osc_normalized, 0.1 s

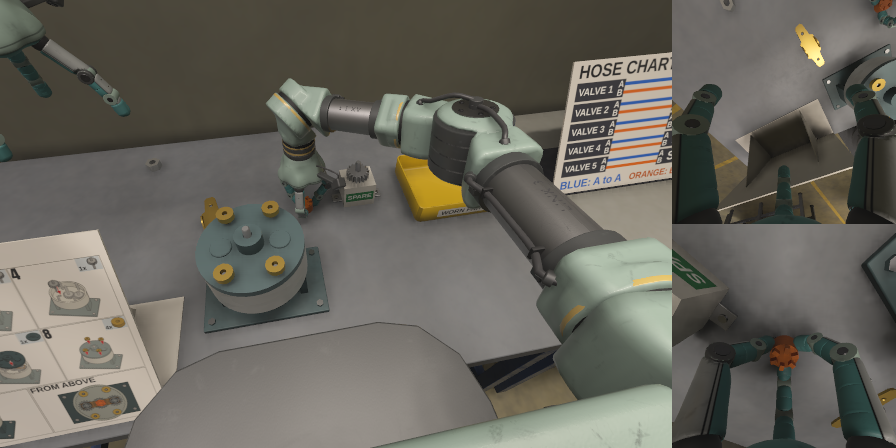R 587 -36 18, 0 0 -100, -24 97 0, 25, tips 0 -20 145, 18 10 145, -18 10 146. L 554 287 308, 0 0 -100, 0 -100 0, 142, tips 0 82 147, 71 -41 147, -71 -41 147. Camera 101 -12 569, 60 -11 -79, -18 -98 0

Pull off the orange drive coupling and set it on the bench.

[0.000, 0.000, 0.000, 0.000, 0.000, 0.000, 0.86, 0.000, 0.000, 0.000, 0.000, 0.000, 0.000, 0.000, 0.000, 0.000, 0.000, 0.000, 0.000, 0.000, 0.000, 0.000, -1.00, 0.000, 0.000, 0.000, 0.000, 0.000, 0.000, 0.000, 0.000, 0.000]
